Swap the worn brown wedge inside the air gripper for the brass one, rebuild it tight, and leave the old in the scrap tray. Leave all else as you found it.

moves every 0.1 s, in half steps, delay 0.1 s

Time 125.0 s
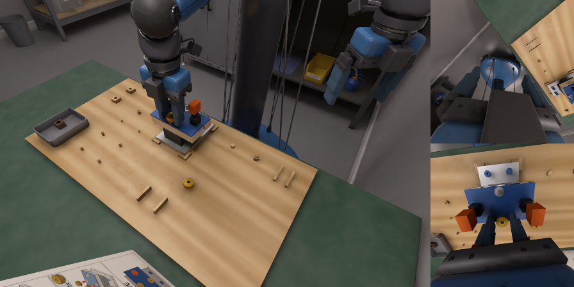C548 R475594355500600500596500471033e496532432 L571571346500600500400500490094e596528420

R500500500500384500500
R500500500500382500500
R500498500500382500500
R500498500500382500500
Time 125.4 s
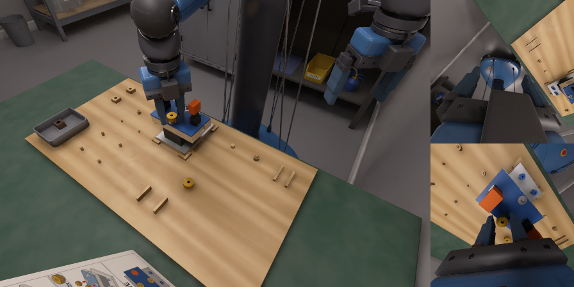C548 R475594355500600500582500557033e496532432 L571571346500600500400500490094e596528420

R500500500500382500500
R500500500498382501500
R500500500498382501500
R501500502500382500500
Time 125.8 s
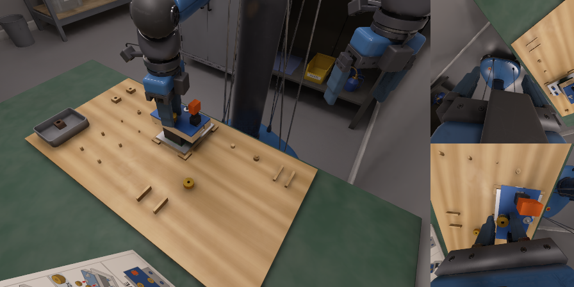C548 R475594355500600500507500600033e496532432 L571571346500600500400500490094e596528420

R500498500500382500500
R500498500500382500500
R500500500500382500500
R500500500500410500500
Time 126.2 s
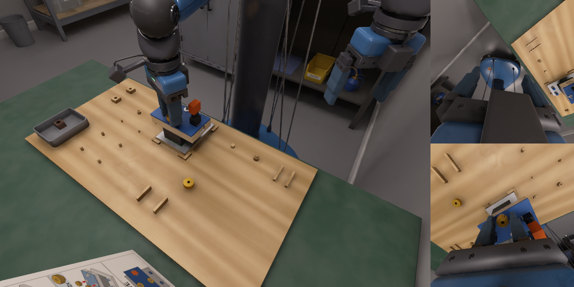C548 R475594355500600500426500568033e496532432 L571571346500600500400500490094e596528420

R500500500498458501500
hold
R499498503500498500500
hold
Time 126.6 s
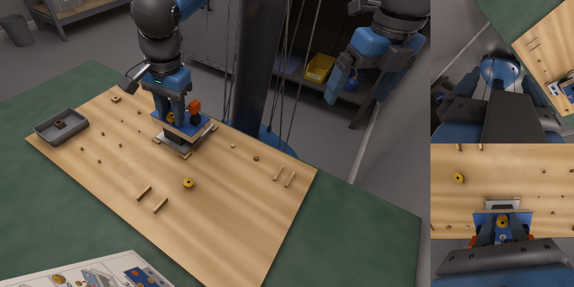C548 R475594355500600500410500543033e496532432 L571571346500600500400500490094e596528420

R500500500
R500500500500502500467
R500500500
hold
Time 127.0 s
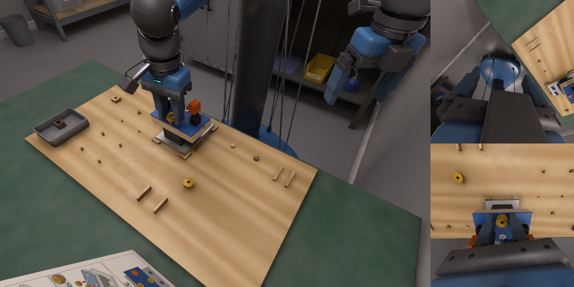C548 R475594355500600500410500543033e496532432 L571571346500600500400500490094e596528420

hold
hold
hold
R500500500500526500500
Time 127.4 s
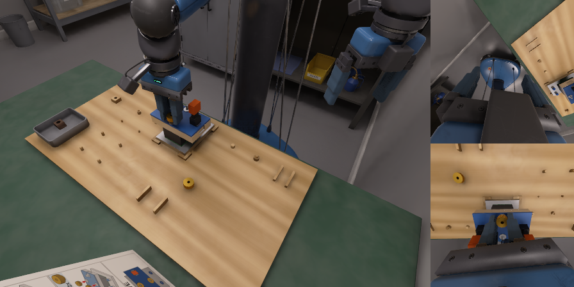C548 R475594355500600500410500543024e496532432 L571571346500600500400500490094e596528420

R500500500500574500500
R500500500500606500500
R500500500500616500500
R500500500500618500500
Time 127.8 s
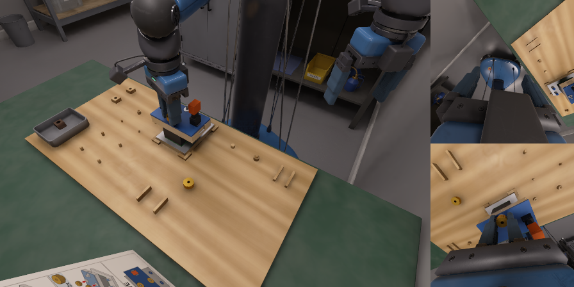C548 R475594355500600500459500591024e496532432 L571571346500600500400500490094e596528420

R500500500500618500500
R500500500500618500500
R500500500500618500500
R500500500500618500500
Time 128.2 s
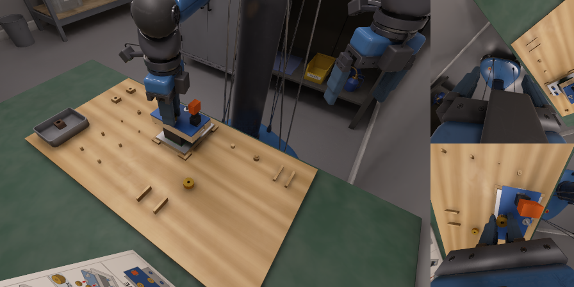C548 R475594355500600500546500589024e496532432 L571571346500600500400500490094e596528420

R500500500500618500500
R500500500499618498500
R499500498499618498500
R499500498500618500500
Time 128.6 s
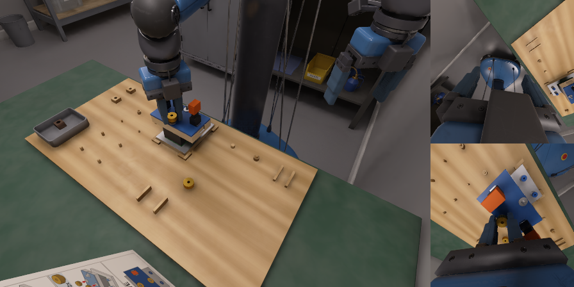C548 R475594355500600500598500520024e496532432 L571571346500600500400500490094e596528420

R499500498500618500500
R499500498500616500500
R499500498500618500500
R499500498500618500500
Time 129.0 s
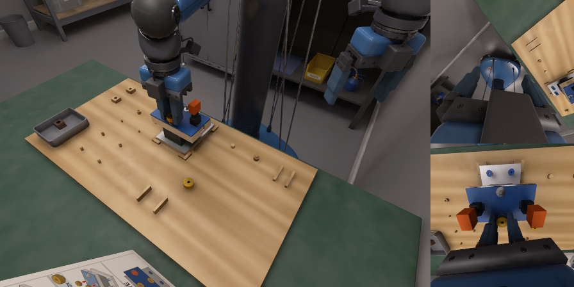C548 R476594355500600500577500436024e496532432 L571571346500600500400500490094e596528420

R499500498500618500500
R499500498500618500500
R499500498500618500500
R499500498500618500500
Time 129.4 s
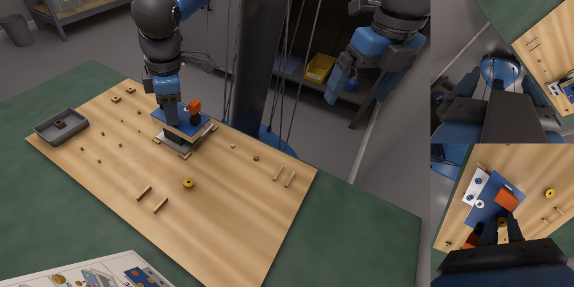C548 R476594355500600500498500400024e496532432 L571571346500600500400500490094e596528420

R499500498500618500500
R498500501500618500500
R498500501500618500500
R498500501500590500500
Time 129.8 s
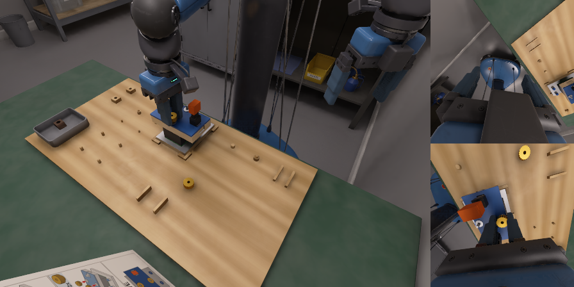C548 R476595355500600500428500431024e496532432 L571571346500600500400500490094e596528420

R500500500500544500500
hold
hold
hold
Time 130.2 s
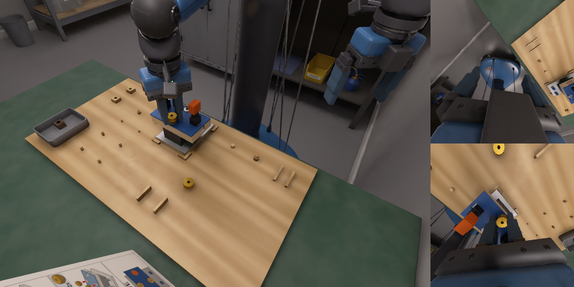C548 R476595355500600500410500456024e496532432 L571571346500600500400500490094e596528420

R500500500500500500515
R498500501500500500509
hold
hold
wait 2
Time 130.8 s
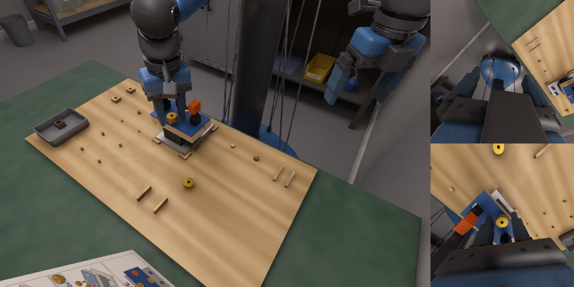C548 R475595355500600500410500456035e496532432 L571571346500600500400500490094e596528420

hold
hold
R502498499500472500500
R500498500500426500500
R500500500500394500500
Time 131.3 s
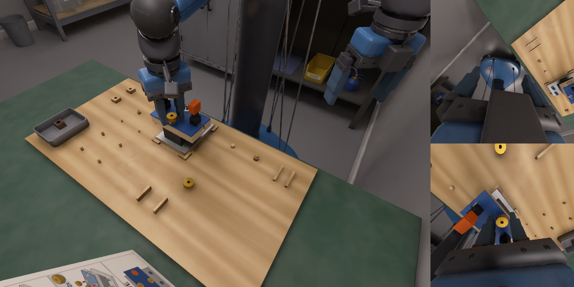C548 R475594355500600500419500442033e496532432 L571571346500600500400500490094e596528420

R500500500500384500500
R500500500500382500500
R500500500500382500500
R500500500500382500500
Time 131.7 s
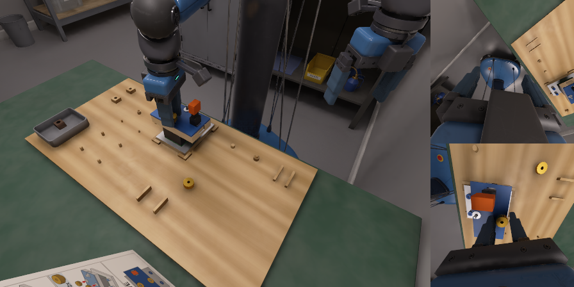C548 R475595355500600500493500400033e496532432 L571571346500600500400500490094e596528420

R500498500500382500500
R500498500500382500500
R501500502500382500500
R501500502500382500500
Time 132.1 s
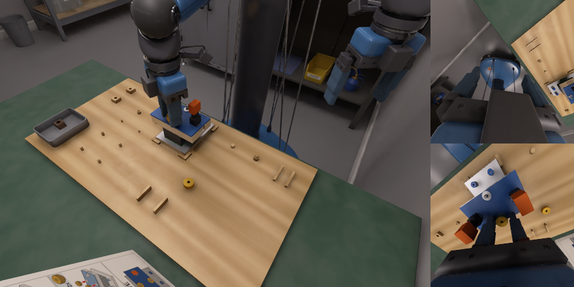C548 R475594355500600500574500432033e496532432 L571571346500600500400500490094e596528420

R500500500500382500500
R500500500500382500500
R500500500500382500500
R500498500500382500500
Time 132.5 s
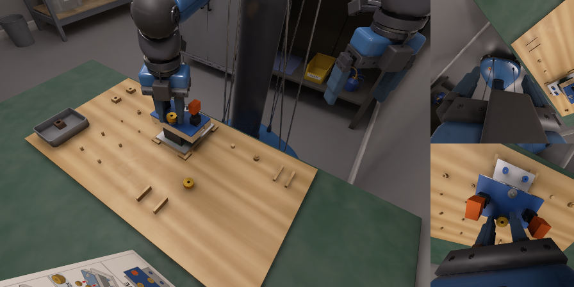C548 R475595355500600500599500516033e496532432 L571571346500600500400500490094e596528420

R500498500500384500500
R500500500500384500500
R500500500500382500500
R500500500498382501500
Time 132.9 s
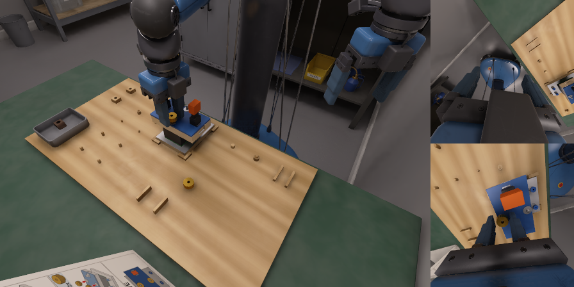C548 R475595355500600500559500581033e496532432 L571571346500600500400500490094e596528420

R500500500498382501500
R500498500500382500500
R500498500501384502500
R498500501500384500500
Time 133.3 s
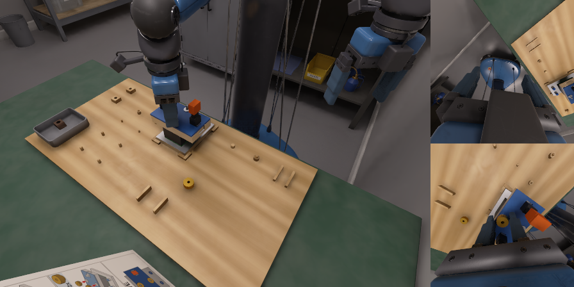C548 R475594355500600500463500593033e496532432 L571571346500600500400500490094e596528420

R501500502500382500500
R500500500500408500500
R500500500500456500500
hold
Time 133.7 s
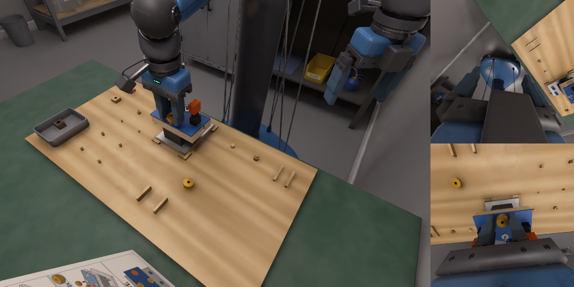C548 R475595355500600500410500544033e496532432 L571571346500600500400500490094e596528420

hold
R500498500500500500467
hold
hold
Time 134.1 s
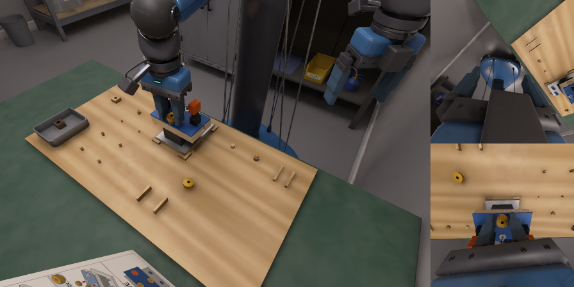C548 R475594355500600500409500542024e496532432 L571571346500600500400500490094e596528420

hold
R500500500500510500500
R500500500500550500500
R500500500500594500500
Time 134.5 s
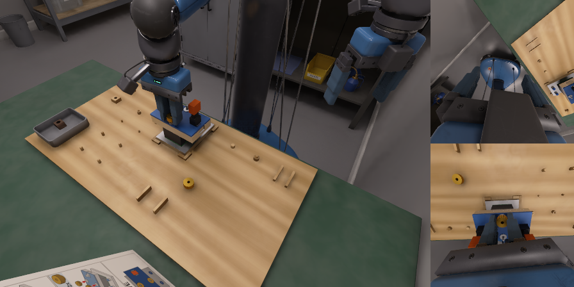C548 R475594355500600500418500557023e496532432 L571571346500600500400500490094e596528420

R500500500500614500500
R500500500500618500500
R500500500500618500500
R500500500500618500500
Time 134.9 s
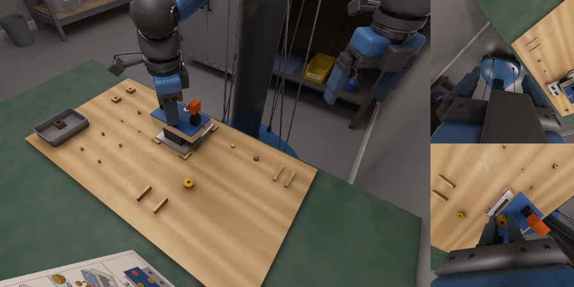C548 R475594355500600500491500600023e496532432 L571571346500600500400500490094e596528420

R502500499500618500500
R502500499500618500500
R502500499500618500500
R502500499500616500500
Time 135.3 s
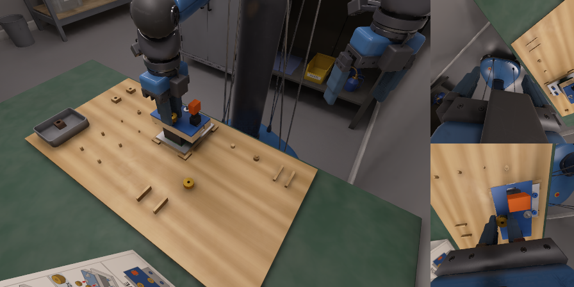C548 R475595355500600500573500569023e496532432 L570571346500600500400500490094e596528420

R501500497500618500500
R499500498500618500500
R499500498500618500500
R499500498500618500500
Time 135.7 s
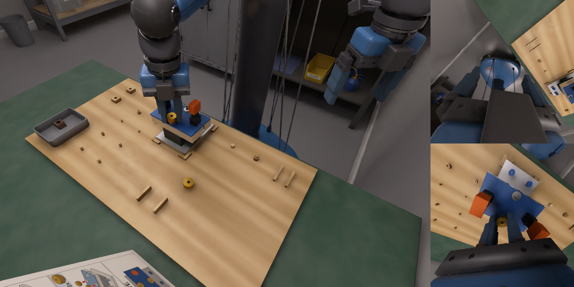C548 R475595355500600500599500487023e496532432 L571571346500600500400500490094e596528420

R499500498500618500500
R499500498500618500500
R499500498500618500500
R499500498500618500500
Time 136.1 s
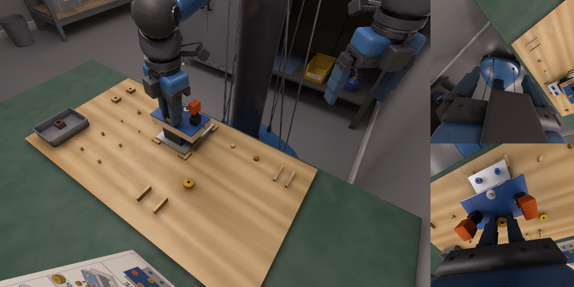C548 R476595355500600500551500414023e496532432 L571571346500600500400500490094e596528420

R499500498500618500500
R499500498500618500500
R497500499500618500500
R497500499500618500500
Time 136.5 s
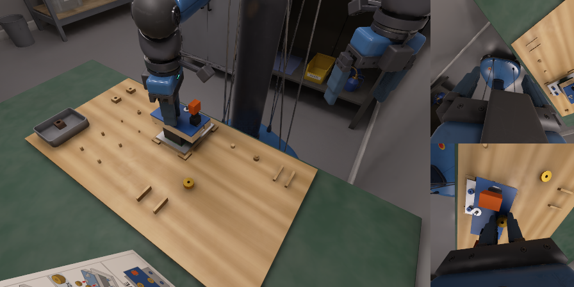C548 R476595355500600500465500406023e496532432 L571571346500600500400500490094e596528420

R498500501500618500500
R498500501500610500500
R498500501500568500500
R498500501500524500500
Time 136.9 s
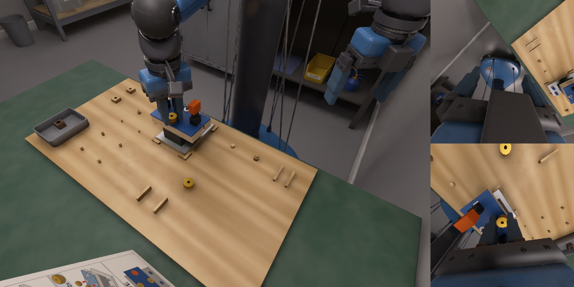C548 R476595355500600500411500454023e496532432 L571571346500600500400500490094e596528420

hold
hold
R498500501500498500514
R498500501500498500510
hold
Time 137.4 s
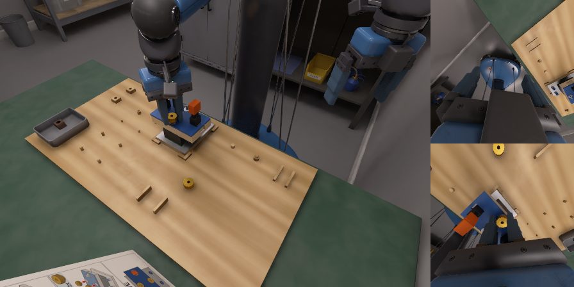C548 R475595355500600500410500456029e496532432 L571571346500600500400500490094e596528420

hold
hold
hold
R502500499500492500500
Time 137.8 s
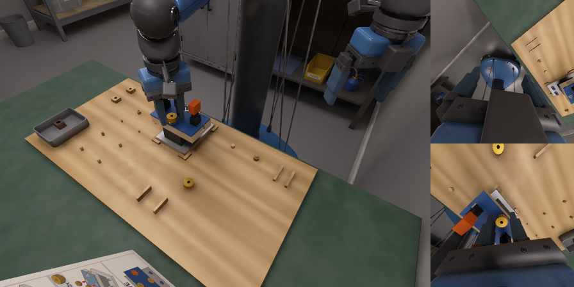C548 R475595355500600500410500456033e496532432 L570571346500600500400500490094e596528420

R502500499500450500500
R500498500500406500500
R498498501500386500500
R501500502500384500500
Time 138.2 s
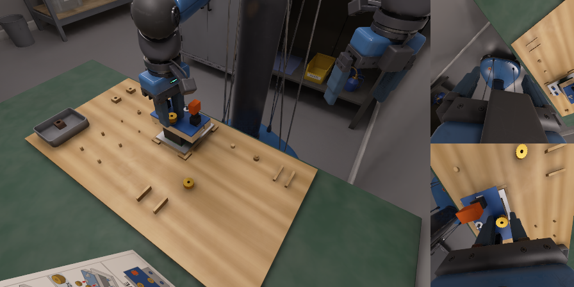C548 R475595355500600500451500413033e496532432 L571571346500600500400500490094e596528420

R501500502500384500500
R500500500500382500500
R500500500500382500500
R500500500500382500500
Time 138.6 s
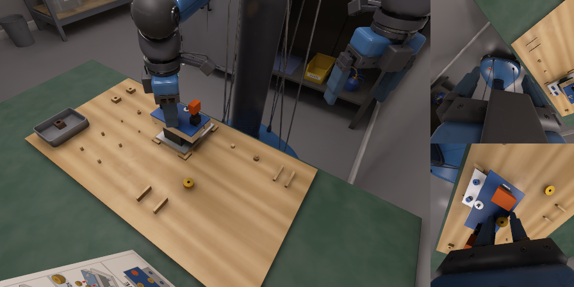C548 R475595355500600500526500403033e496532432 L571571346500600500400500490094e596528420

R500498500500382500500
R500498500500382500500
R500500500500382500500
R500500500500382500500
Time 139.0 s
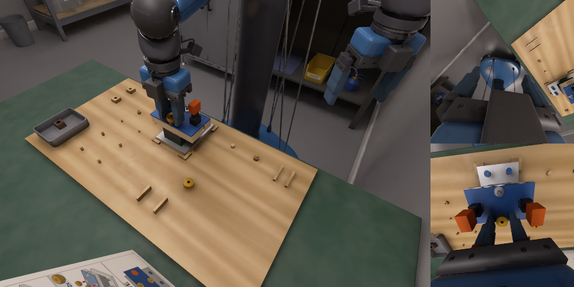C548 R475595355500600500596500471033e496532432 L571571346500600500400500490094e596528420

R500500500500382500500
R500500500500382500500
R500500500500382500500
R500498500498382501500
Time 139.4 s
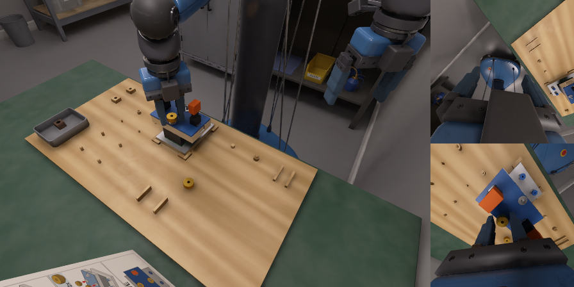C548 R475595355500600500582499557033e496532432 L571571346500600500400500490094e596528420

R500498500498384501500
R501500502501384502500
R501500502501382502500
R500500500500382500500
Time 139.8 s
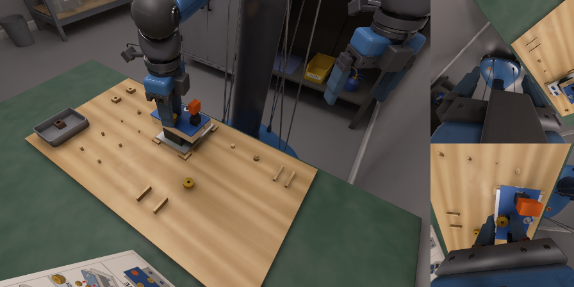C548 R476595355500600500507500600033e496532432 L571571346500600500400500490094e596528420

R500500500500382500500
R500498500500382500500
R500498500500382500500
R498500501500390500500
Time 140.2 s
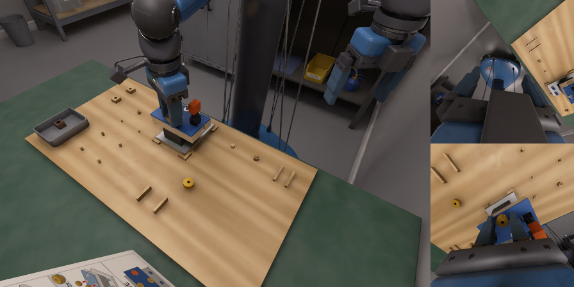C548 R475595355500600500427500568033e496532432 L571571346500600500400500490094e596528420

R498500501500432500500
hold
hold
hold
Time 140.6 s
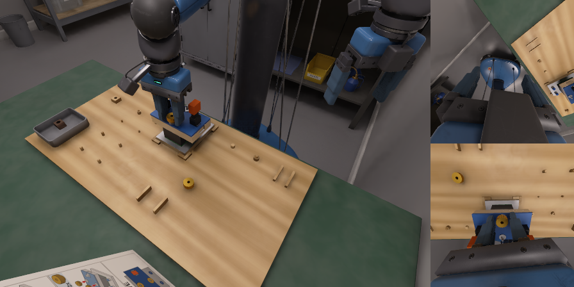C548 R475595355500600500410500543033e496532432 L571571346500600500400500490094e596528420

R500500500500500500467
hold
hold
hold
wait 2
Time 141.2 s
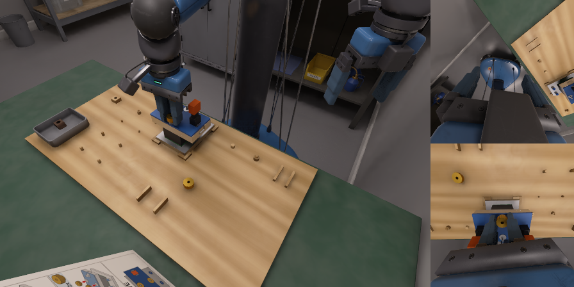C548 R475595355500600500410500543023e496532432 L571571346500600500400500490094e596528420

R500498500500526500500
R500498500500574500500
R500498500500608500500
R500498500500616500500
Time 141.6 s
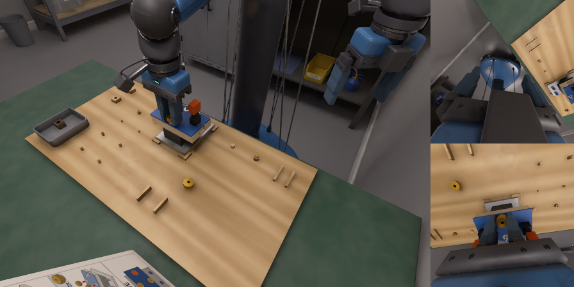C548 R475595355500600500424500565023e496532432 L571571346500600500400500490094e596528420

R500498500500618500500
R500498500500618500500
R502498499500618500500
R502498499500618500500
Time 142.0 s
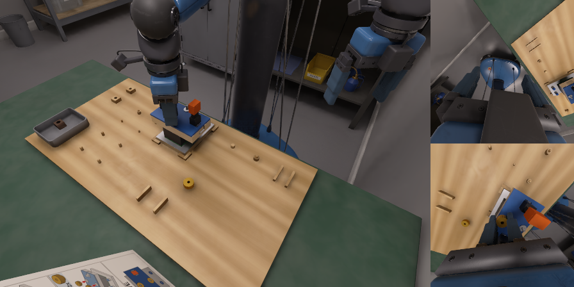C548 R475595355500600500514500599023e496532432 L571571346500600500400500490094e596528420

R502500499500618500500
R502500499500618500500
R502500499500618500500
R501498497500618500500
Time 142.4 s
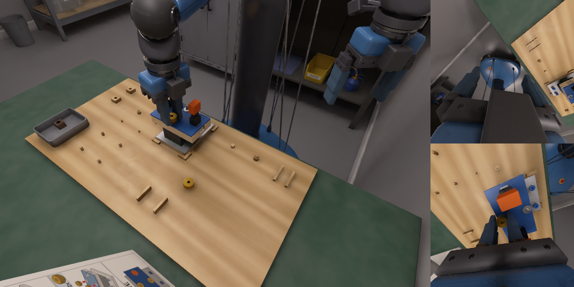C548 R475595355500600500586500551023e496532432 L570571346500600500400500490094e596528420

R499498498500618500500
R499498498500618500500
R499498498500616500500
R499500498500618500500
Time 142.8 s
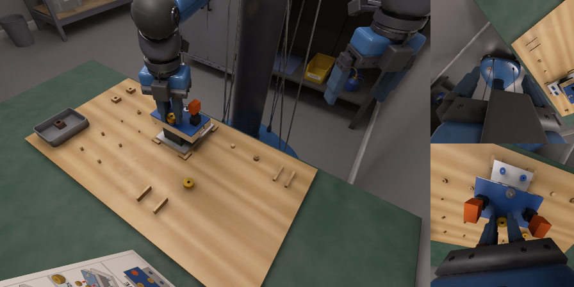C548 R475595355500600500594500465023e496532432 L571571346500600500400500490094e596528420

R499500498500618500500
R499498498500618500500
R499498498500618500500
R499498498500618500500
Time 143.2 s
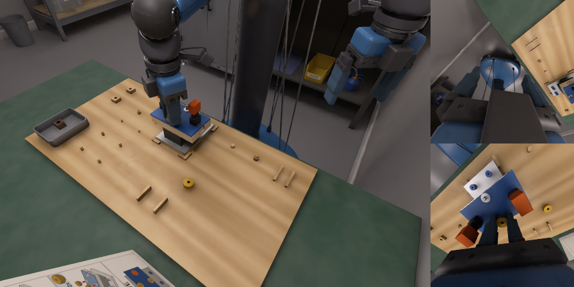C548 R476595355500600500531500405023e496532432 L571571346500600500400500490094e596528420

R499498498500618500500
R499500498500618500500
R498498501500618500500
R498498501500618500500
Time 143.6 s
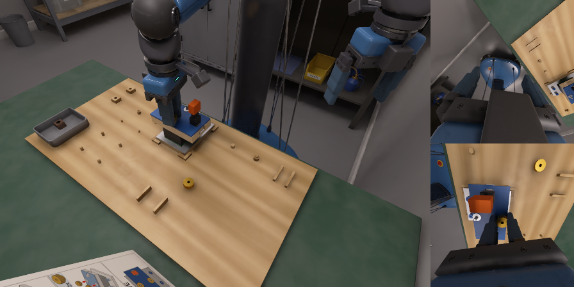C548 R476595355500600500445500417023e496532432 L571571346500600500400500490094e596528420

R498498501500590500500
R500498500500544500500
hold
hold
